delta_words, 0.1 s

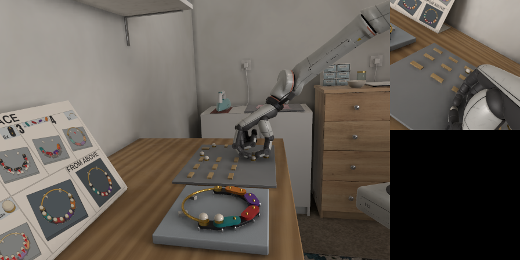R 179 321 937, -3 98 -20, -99 0 15, 1, tips 24 49 155, 26 81 157, 9 62 95, -14 57 85, -30 58 76. Base. Camera 334, -1 22 98, 100 6 0

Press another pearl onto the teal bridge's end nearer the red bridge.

R up 1 close 1t501511496i502490495m500500496r499501497l500501497 B500500500
